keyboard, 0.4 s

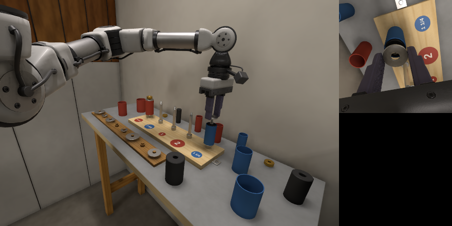R 152 180 483, 0 100 0, -78 0 -63, 35. Base. Camera 327, 2 35 94, 100 -4 0

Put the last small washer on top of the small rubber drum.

> f2 x7
